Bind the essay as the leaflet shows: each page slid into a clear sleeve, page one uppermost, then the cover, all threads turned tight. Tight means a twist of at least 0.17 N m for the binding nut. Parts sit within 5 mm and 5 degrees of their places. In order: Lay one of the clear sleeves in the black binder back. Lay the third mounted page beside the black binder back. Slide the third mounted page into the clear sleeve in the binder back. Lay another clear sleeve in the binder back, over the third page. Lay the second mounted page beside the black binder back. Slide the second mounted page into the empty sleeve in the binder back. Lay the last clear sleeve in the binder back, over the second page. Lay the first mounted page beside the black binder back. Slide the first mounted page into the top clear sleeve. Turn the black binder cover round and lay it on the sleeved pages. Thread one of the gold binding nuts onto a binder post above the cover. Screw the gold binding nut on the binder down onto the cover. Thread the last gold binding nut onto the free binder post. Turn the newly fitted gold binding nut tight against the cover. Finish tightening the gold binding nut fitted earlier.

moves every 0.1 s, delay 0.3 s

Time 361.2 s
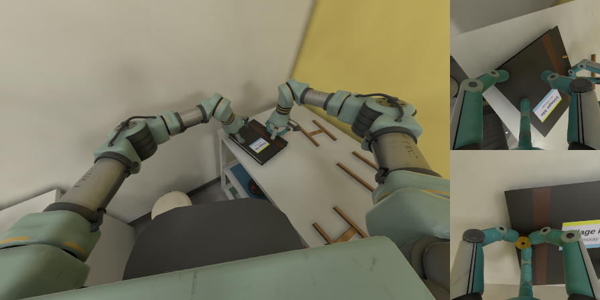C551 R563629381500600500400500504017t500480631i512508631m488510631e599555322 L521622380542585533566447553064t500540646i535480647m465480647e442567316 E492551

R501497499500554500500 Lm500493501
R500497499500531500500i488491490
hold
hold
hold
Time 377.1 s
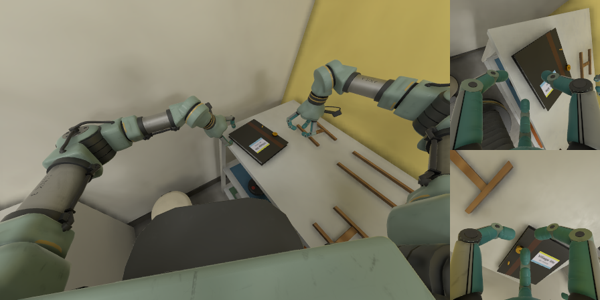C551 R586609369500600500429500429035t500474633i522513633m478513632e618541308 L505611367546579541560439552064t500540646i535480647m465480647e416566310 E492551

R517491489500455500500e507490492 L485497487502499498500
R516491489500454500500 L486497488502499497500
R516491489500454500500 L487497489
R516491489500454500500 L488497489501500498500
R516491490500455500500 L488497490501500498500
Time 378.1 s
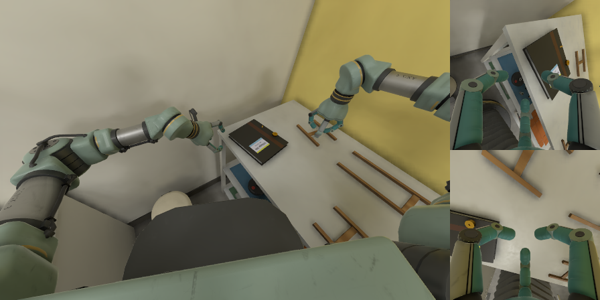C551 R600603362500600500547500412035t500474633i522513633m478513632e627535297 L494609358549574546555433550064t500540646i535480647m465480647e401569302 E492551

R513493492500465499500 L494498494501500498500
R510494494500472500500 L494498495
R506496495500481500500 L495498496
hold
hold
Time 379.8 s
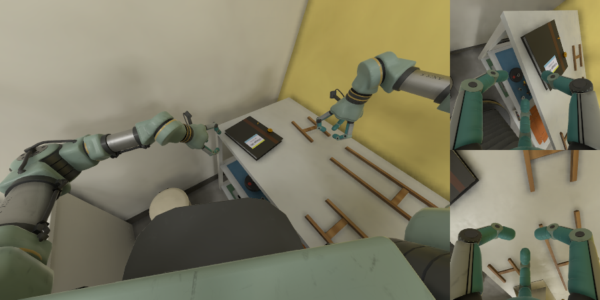C551 R608600357500600500593500462035t500474633i522513633m478513632e632533290 L490609354551572547553431549064t500540646i535480647m465480647e397571298 E492551

B446474493
B442472493
B439470492
B436469491
B434468491
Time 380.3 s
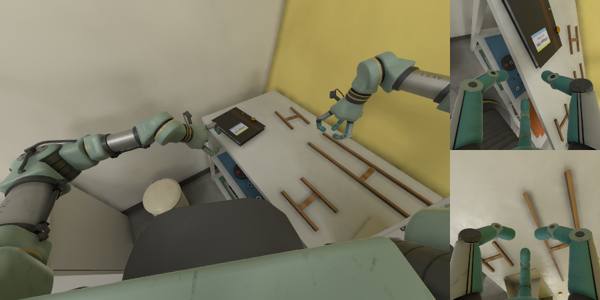C551 R607600357500600500593500462035t500474633i522513633m478513632e631533290 L490609355551572547553431549064t500540646i535480647m465480647e396571298 E492551

B432467491
B431467491
B431467491
B432467491
B433467491
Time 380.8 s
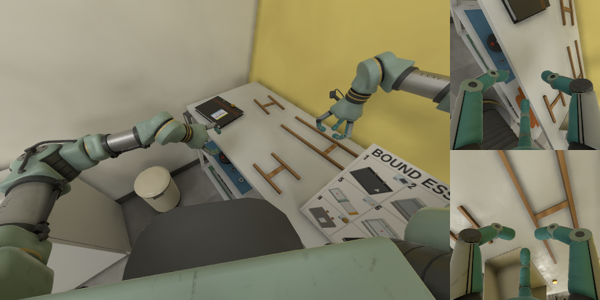C551 R607600357500600500593500462035t500474633i522513633m478513632e631533291 L490609355551572547553431549064t500540646i535480647m465480647e396571298 E492551

B434468491
B436470491
B440471492
B443472492
B447474493
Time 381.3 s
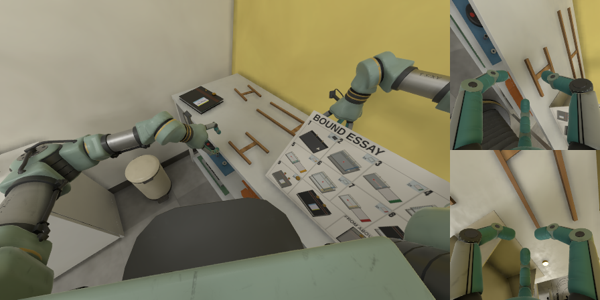C551 R607600358500600500593500462035t500474633i522513633m478513632e631533291 L490609355551572547553431549064t500540646i535480647m465480647e396571298 E492551

B451477493
B457479494
B462481495
B468484496
B474487497
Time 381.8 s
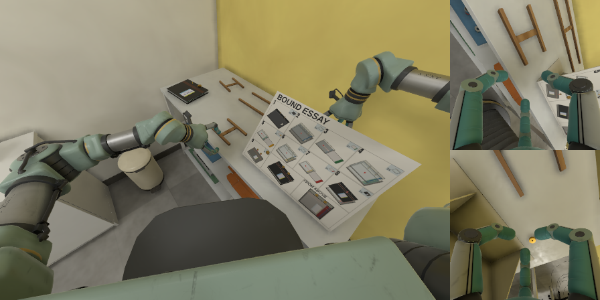C551 R607600358500600500593500462035t500474633i522513633m478513632e630533292 L490609355550572547553431549064t500540646i535480647m465480647e396571299 E492551

B480490497
B486494498
B493497499
hold
hold
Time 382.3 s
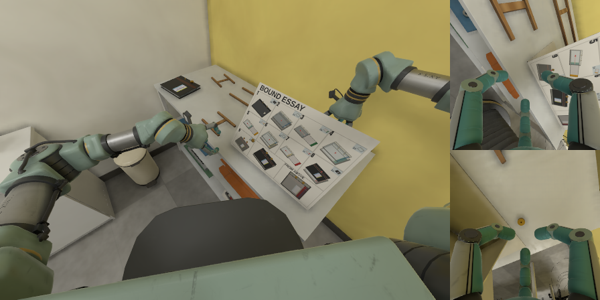C551 R607600358500600500593500462035t500474633i522513633m478513632e630533292 L490609356551572547553431549064t500540646i535480647m465480647e396571299 E492551

hold
hold
hold
hold
hold
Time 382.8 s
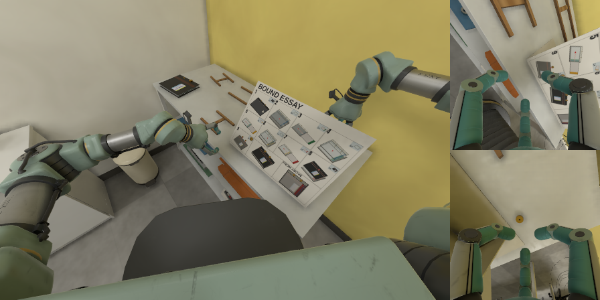C551 R607600358500600499593499462035t500474633i522513633m478513632e631533291 L490609355551572547553431550064t500540646i535480647m465480647e396571298 E492551

hold
R497510497
R496522494
R494537492
R493546491
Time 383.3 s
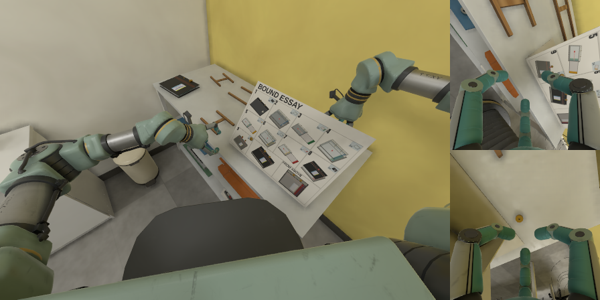C551 R607600358500600500593500462035t500474633i522513633m478513632e631533291 L490609355551572547553431549064t500540646i535480647m465480647e396571298 E492551

R492552490
R492553490
R493548491
R495541493
R497532495
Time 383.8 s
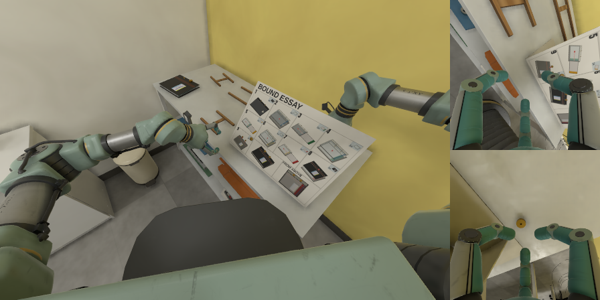C551 R605615355500600499593499462035t500474633i522513633m478513632e631539292 L490609355551572547553431549064t500540646i535480647m465480647e396571298 E492551

R498525497
R499515499
R499507499
hold
hold
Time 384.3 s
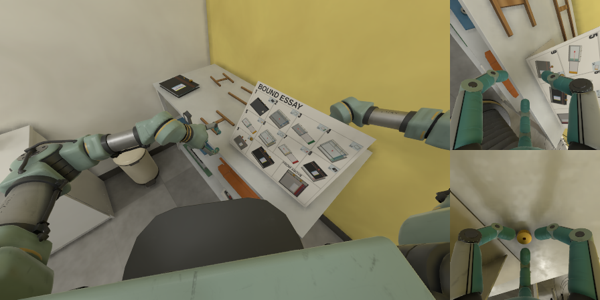C551 R604632353500600499593499462035t500474633i522513633m478513632e630546293 L490609355551572547553431549064t500540646i535480647m465480647e396571298 E492551

hold
Rt500509500i495498500m507496500
Rt500510500m509495500
Rt500504500i495497500m504497500
Rt500502500i496497500m504497500
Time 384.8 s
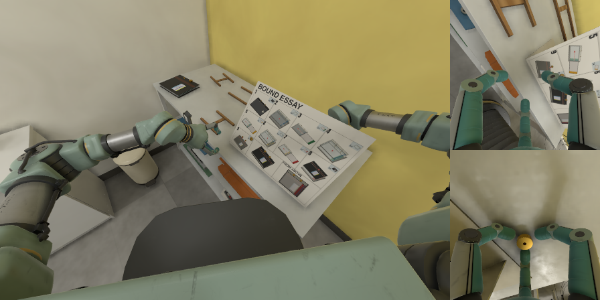C551 R603634353500600500593500462035t500474633i522513633m478513632e630547294 L490609355551572547553431549064t500540646i535480647m465480647e396571298 E492551

Rt500497500i496497500m499500500
Rt500501498i495497497m505497497
Rt500509494i487493490m514492490
Rt500515490i483490485m519489484
R499495499i484491487m517490486
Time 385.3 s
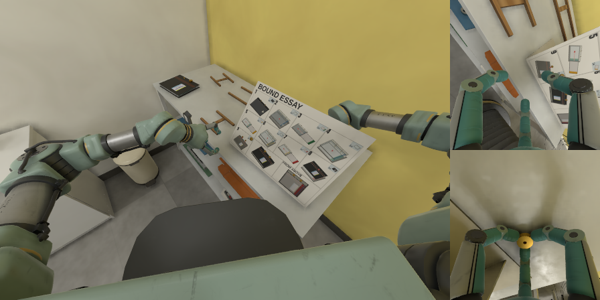C551 R604634353500600500593500462022t500480633i516509633m484509633e630547294 L490609355551572547553431549064t500540646i535480647m465480647e396571298 E492551

R499490499i485491489m516490488
R500481499
R500471500m515489488
R501460501m515488488
R502449502
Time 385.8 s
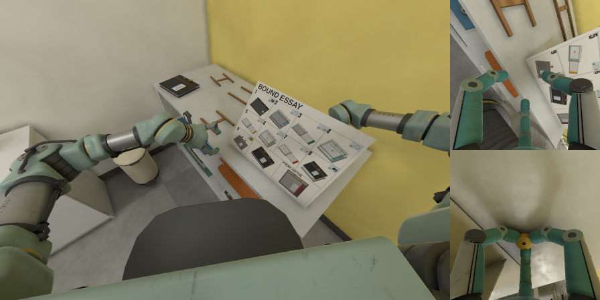C551 R604633353500600500593500462017t500482631i514508630m487509630e630547294 L490609355551572547553431549064t500540646i535480647m465480647e396571298 E492551

R504443503
R506442503e500478498
R505448503e499477498
R504457503e498483500
R502469502m514488488e497487502
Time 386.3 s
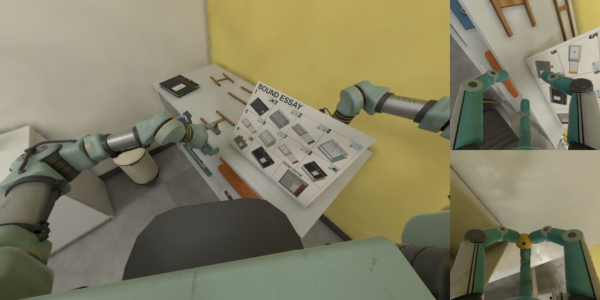C551 R605615354500600500593500462017t500482631i514508630m487508630e632541291 L490609355551572547553431549064t500540646i535480647m465480647e396571298 E492551

R501482501
hold
Ri486491490
hold
R499498498
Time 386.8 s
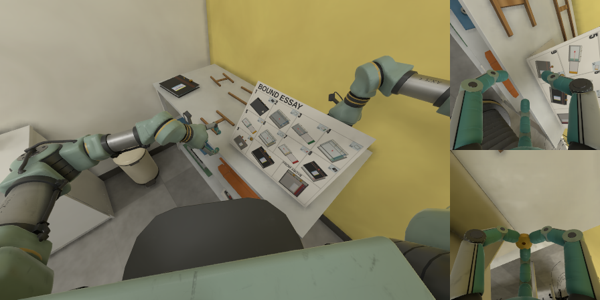C551 R606602355500600500593500462017t500482631i514508630m487508630e632534290 L490609355551572547553431549064t500540646i535480647m465480647e396571298 E492551

Rm513488489
B502501500
B506503500
Ri487491491 B512506501
B517509501
B522512502
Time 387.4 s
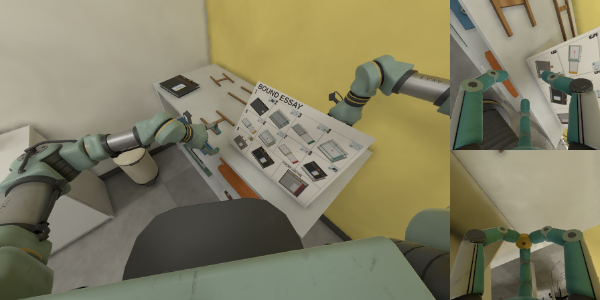C551 R606601355500600500593500462017t500482631i514508630m487508631e632534290 L490609355551572547553431549064t500540646i535480647m465480647e396571299 E492551

B526514502
B530516502
B535518502
B539521502
B542523503
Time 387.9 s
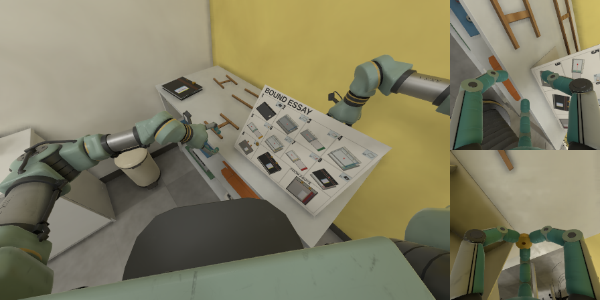C551 R606601356500600500593500462017t500482631i514508631m487508631e631534291 L490609355551572547553431549064t500540646i535480647m465480647e396571299 E492551

Rt500513491i488491491m512488489 B546524503
B549526503
B552528503
B555529504
B557530504
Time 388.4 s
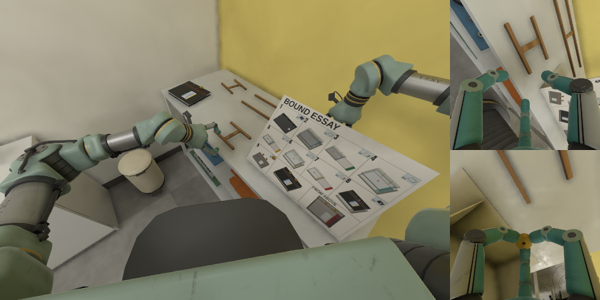C551 R606601356500600500593500462017t500482631i514508631m487508631e632534291 L490609355551572547553431549064t500540646i535480647m465480647e396571299 E492551

B559531504
B560532504
B561533504
B561533504
B562533504
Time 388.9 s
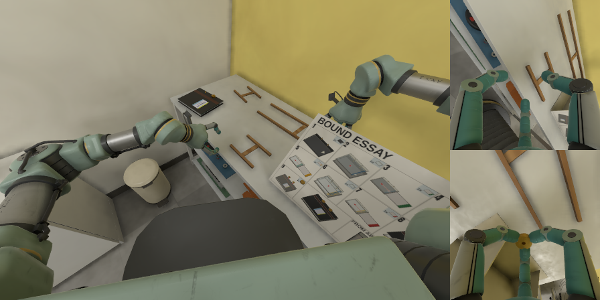C551 R606601356500600500593500462017t500482631i514508631m487507631e632534290 L490609355551572547553431549064t500540646i535480647m465480647e396571298 E492551

B562532504
B561532504
B560532504
B559532504
B557531504
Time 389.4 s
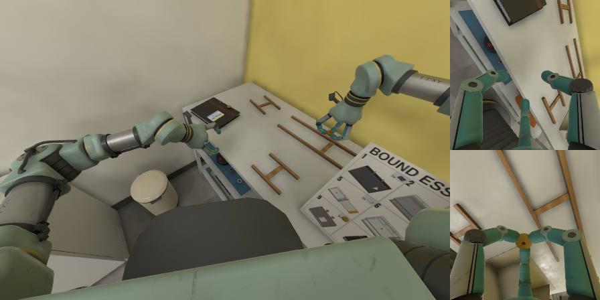C551 R606601355500600500593500462017t500482631i514508631m487507631e632534290 L490609355551572547553431549064t500540646i535480647m465480647e396571298 E492551

Rt500514490i488491492m512487490 B555529503
B553528503
B550526503
B546525503
Rt500513491i489491492 B543523503
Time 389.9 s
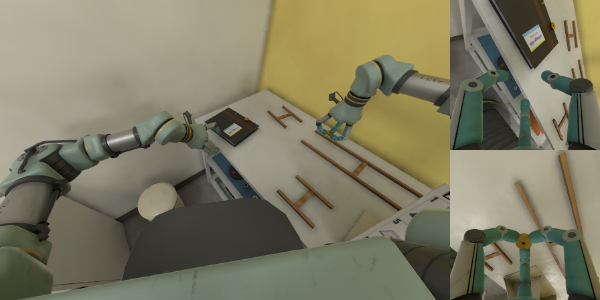C551 R606601355500600500593499462017t500482631i514508631m486507631e632534289 L490609355551572547553431549064t500540646i535480647m465480647e397571298 E492551

B539521503
Rt500512491i490492493m511488490 B535518502
B531516502
B527514502
Rt500514490i490491492 B522512502
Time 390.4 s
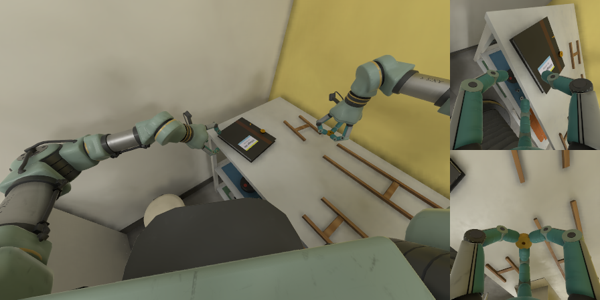C551 R607601355500600500593500462017t500482631i514507631m486507631e632534289 L490609355551572547553431549064t500540646i535480647m465480647e397571298 E492551

Rm512488489 B517509501
B512506500
B507504500
hold
hold
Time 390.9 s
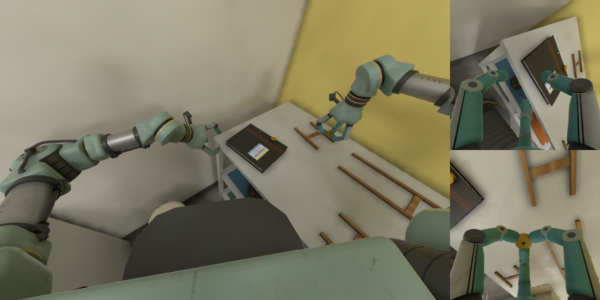C551 R607601355500600499593499462017t500481631i514507631m486507631e633534289 L490609355551572547553431549064t500540646i535480647m465480647e397571298 E492551

hold
hold
hold
R491501503500494500500 L503500501
R484503507500487500500 L507500502
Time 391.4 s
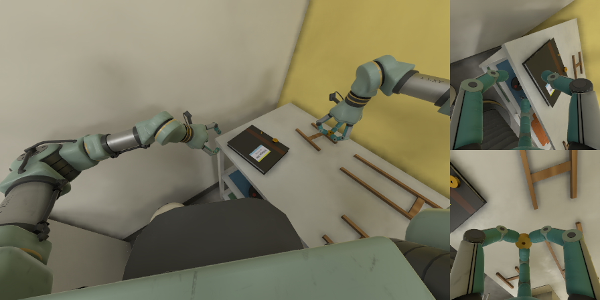C551 R606601355500600500593500462017t500481631i514507631m486507631e632534290 L490608355551572547553431549064t500540646i535480647m465480647e396571299 E492551

R473507512500477500500 L512501503
R466510517500470500500 L515502505
R459512520500465500500 L518503506
R455513523501461500500 L520503507
R452514523501459500500 L523503508
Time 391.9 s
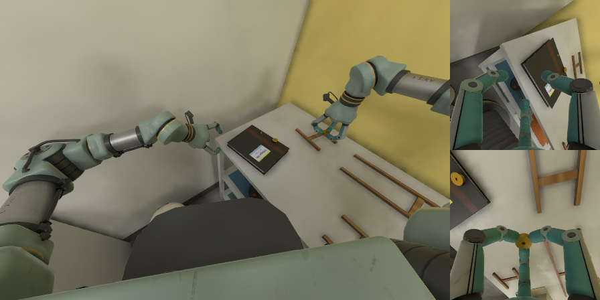C551 R603603357500600500596500473017t500481631i514507631m486507631e630534293 L492609356551572547553431549064t500540646i535480647m465480647e398571300 E492551

R452514524501458500500 L525503509
R451515523500459500500 L527504510
R451515524500459500500 L528504510
R451515524500459500500 L527504509
R451514524500458501500 L525503508
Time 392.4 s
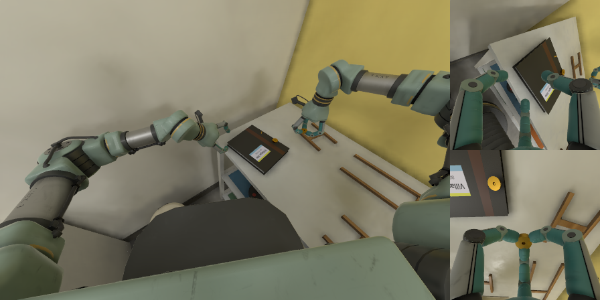C551 R585609367501600500596499527017t500481631i514507631m486507631e619534306 L501611359551572547553431549064t500540646i535480647m465480647e406573304 E492551

R452514523500458501500 L522503507
R453514523500459500500 L520502507
R456513521501462500500 L517502506
R460511519501466500500 L515501505
R468509514501473500500 L512501504
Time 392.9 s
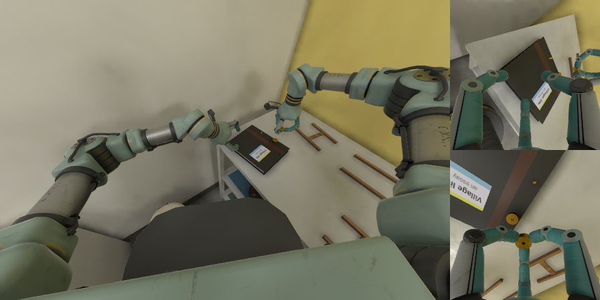C551 R566615377500600499566500576017t500481631i514507631m486507631e602537319 L512613363551572547553431549064t500540646i535480647m465480647e417574308 E492551

R476506510501480500500 L510500502
R486503506500488500500i491490492 L506499501
R493500502
hold
R499498499501499500500
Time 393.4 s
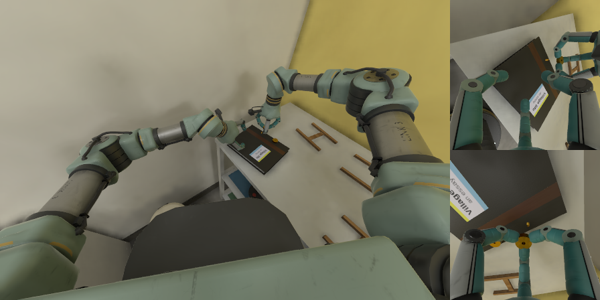C551 R551621385501600500526500597017t500481631i514507631m486507631e587541327 L518614366551572547553431549064t500540646i535480647m465480647e424575310 E492551

hold
hold
L499499499
R499500498 L498504499
R498504498 L497514498
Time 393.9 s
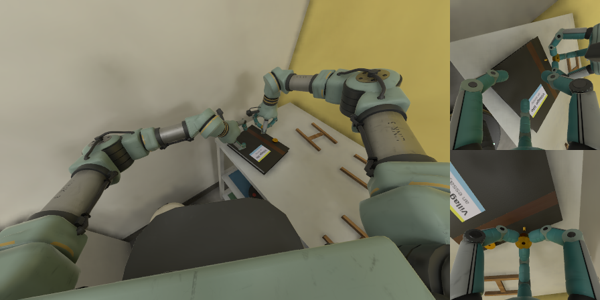C551 R549621386500600500520500598017t500481631i515507631m486507631e585541328 L519614366551572547553431549064t500540646i535480647m465480647e425575310 E492551

R498508498 L497520498501500499500
R498508498 L498519498
R499507498 L499515499
R499505498 L499512499
R499504498 L499509498500500500500
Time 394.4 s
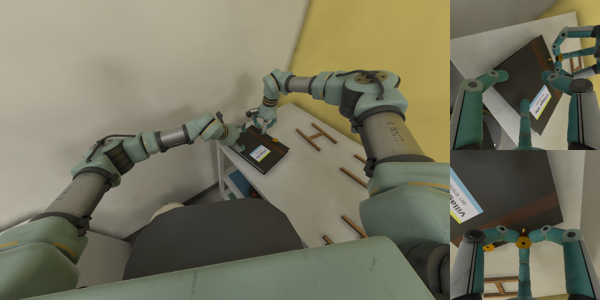C551 R549623386500600500520500598017t500481631i515507631m486507631e585542328 L518619366551572547553431549064t500540646i535480647m465480647e424577309 E492551

hold
R499500499 L499504499i500498500m500498500
Li500497500
L500503499i500496500m500496500
Li500495501m500495501
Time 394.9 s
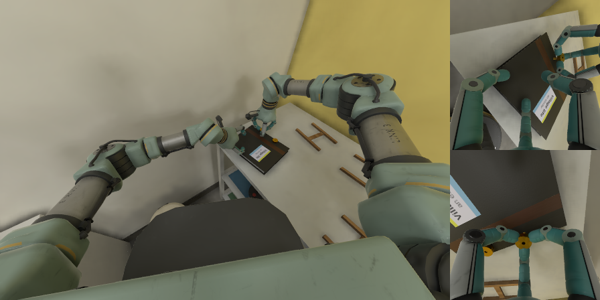C551 R549625386500600500520500598017t500481631i515507631m486507631e584544329 L518622366551571548552430549062t500540646i535483646m465483646e424581308 E492551

R500499499499500500500 Li500494501
R499500499 Lm501494501
R499502499499500501500 Li500494501
R499503499 Li500493501m500493501
R499504499
R499505499 Li500493501
R499505499 Li500493501m500493501
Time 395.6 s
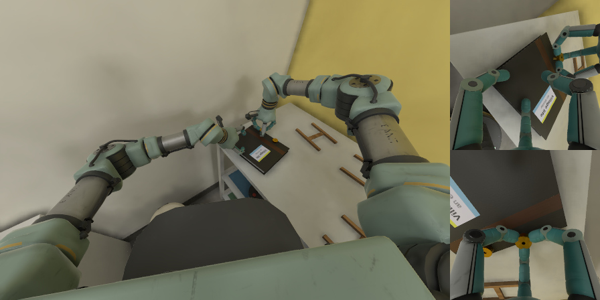C551 R549626386500600499520501598017t500481631i515507631m486507631e584544329 L518622366551571548552430549062t500540646i535482646m465482646e425581308 E492551

Li500492501
Lm500492501
hold
hold
R499499499500524499500 Li499492501
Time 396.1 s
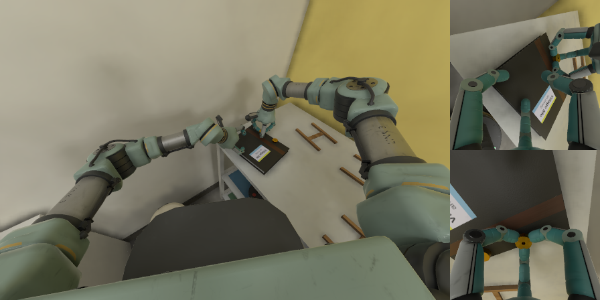C551 R548628386499600499520501598017t500481631i515507631m486507631e583546329 L518622366551571548552430548063t500540646i535481646m466481646e424581308 E492551

R500499498500549499500m512487489
R500499498500569499500 Lm500492501
R500499498500575500500
R499499498500577500500
R499499498500578500500
R499499498500578499500 Lm500492501
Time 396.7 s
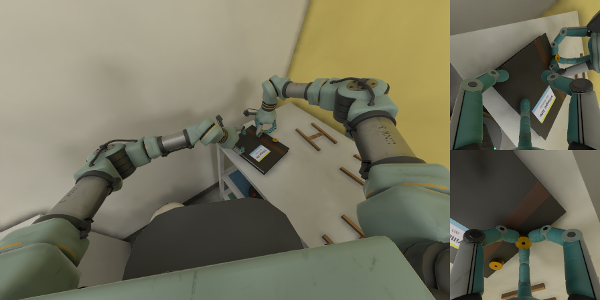C551 R549628386500600499565501576017t500481631i515507631m486507631e583547329 L518622367551571548552430548063t500540646i535480647m465480646e424581308 E492551

R499499498500578499500 Li499492501
R498499498500578499500
R498499498500578499500
R498499498500578500500
R498498499500577500500
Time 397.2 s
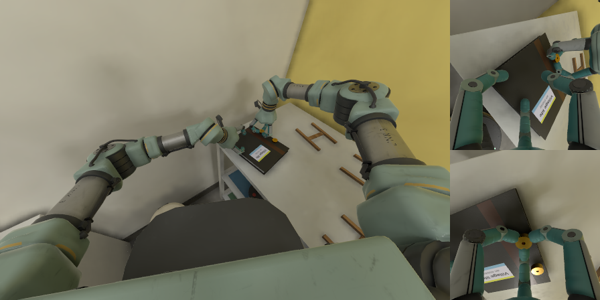C551 R549628386500600499597500477017t500481631i515507631m486507631e585548329 L518622367551571548552430548064t500540646i535480647m466480647e424581308 E492551

R498498499500577500500 Lm499492501
R498498499500578499500
R498498499500578499500
R498498500500578499500
R498498500500578500500 Li500492500
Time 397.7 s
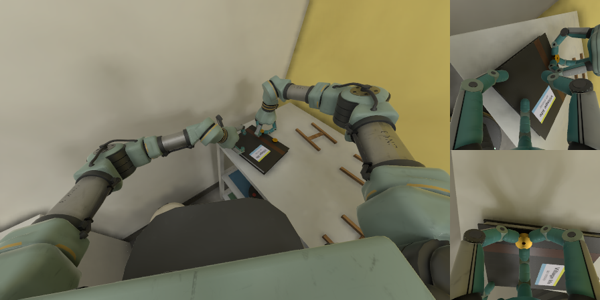C551 R548628385499600500525500403017t500482631i515507631m486507631e586550328 L518622367551571548552430548064t500540646i535480647m466480647e424581308 E492551

R498498500500578500500
R498498500500578500500
R499498500499578500500
R499498501499578500500
R499498500499578500500
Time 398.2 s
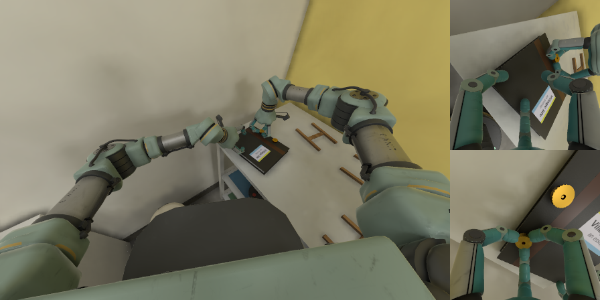C551 R548628385500600500426500433017t500481631i515507631m486507631e586553328 L519622367551571548552430548064t500540646i535480647m466480647e424581308 E492551

R500498500500577499500
R500498500500577499500
R500498500500578499500
R500498500500574500500
R500498499500554500500
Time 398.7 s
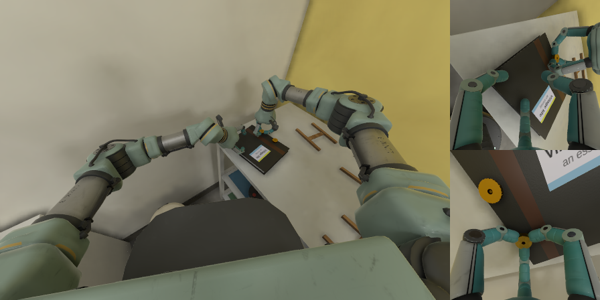C551 R548628386500600499406500535017t500481631i515506631m486507631e586556327 L519622366552571548552430548064t500540646i535480647m466480647e424581308 E492551

R500498499500530500500
Lm499492500
hold
hold
hold
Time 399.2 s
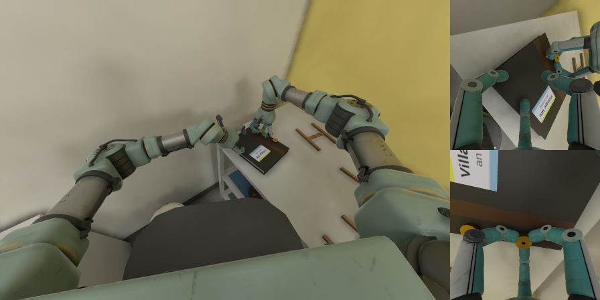C551 R548628386500600499459500591017t500481631i515506631m486507631e586559327 L518622366552571548552430548064t500540646i535480647m466480647e424581308 E492551

Rt500507496i495496497m507493495 Li500493501m499492501
Rt500501500i499500500m501500500
Rt500499500i501501500m499501500
Rt500498500i502501500m498501500
Rt500497499i503501499m497501499
Rt500494501i506504500m493503500
Rt500494500m493504500
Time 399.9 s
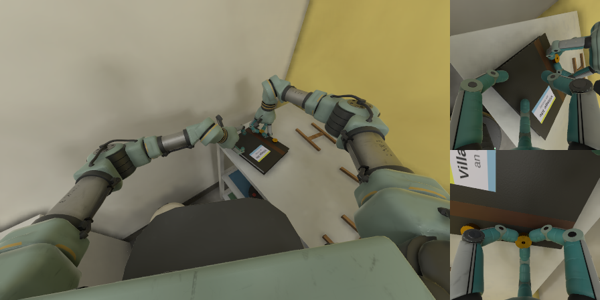C551 R548628386500600500460500592020t500479632i516507632m486508632e586559327 L518622367551571548552430548064t500540646i534480646m465480646e425581308 E492551

Rt500498501i504504501m495504501
Lm499493501
Rm499501501
hold
hold
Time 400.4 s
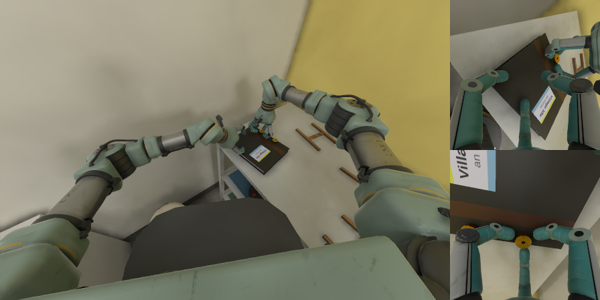C551 R548628386500600500460500592035t500473632i522511632m478512632e586559327 L518622367551571548552430548064t500540646i534480646m465480646e425581308 E492551

Li500494501
R499497499 Lm500493501
R499497499500487500500
R499497498500463500500
R499498498500441500500
R499498498500428500500
R499499498500424500500 Li501494501
R499499498500422501500
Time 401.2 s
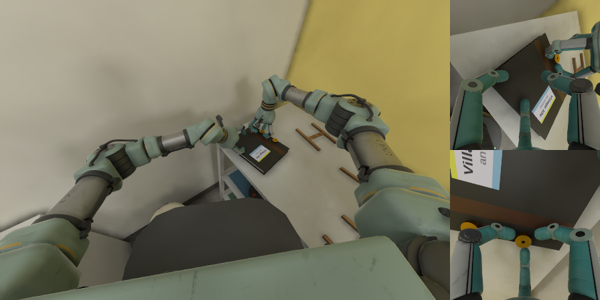C551 R548628386500600499448500586036t500474633i523512632m478513632e586558327 L518622366551571548552430548064t500540646i534480647m465480647e425581308 E492551

R499499498500421501500
R500499497500421501500
R500499497500421500500
R500498498501422500500
R500499498500422500500
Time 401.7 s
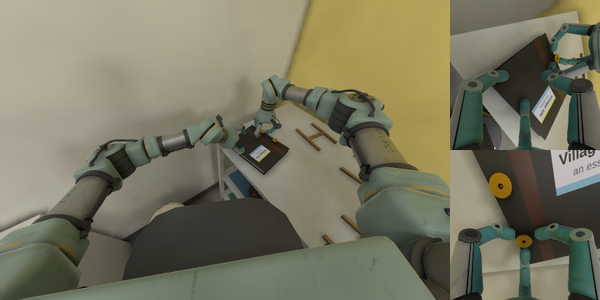C551 R548628386500600499400500498036t500474633i523512632m478513632e586555328 L518622366551571548552430548064t500540646i535480647m465480647e425581308 E492551

R501499499500422501500
R501498499500421501500
R501498499500421501500
R501499499501421500500
R501499499501421500500
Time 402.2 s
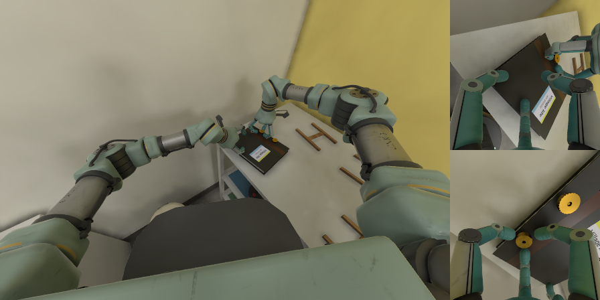C551 R548628385500600499456499410036t500474633i523512632m478513632e586552328 L518622366551571548552430548064t500540646i535480647m465480647e425581308 E492551

R501499500501421500500
R501499500500422500500
R500498500500422501500
R500498500500422501500 Lm499493501
R500498500500421501500
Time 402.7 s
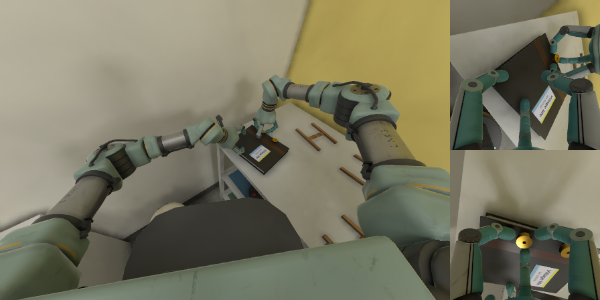C551 R549628385500600500561500421036t500474633i523512632m478513632e586549328 L518622366551571548552430548064t500540646i535480647m465480647e425581308 E492551

R500499501500421500500
R499499501500421500500
R498499500500421500500
R498499500500421501500
R498499500500422501500
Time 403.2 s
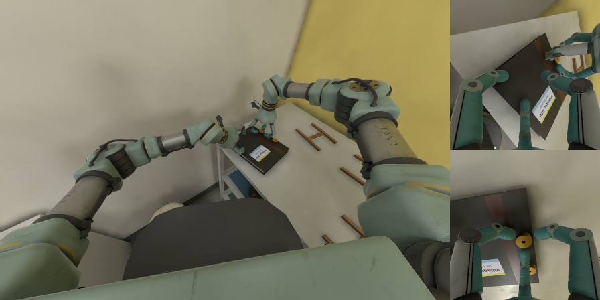C551 R549628386500600499598501518036t500474633i523512632m478513632e585547329 L518622366551571548552430548064t500540646i535480647m465480647e425581308 E492551

R499498500500435501500
R499499499501458500500 Li501494500
hold
hold
hold
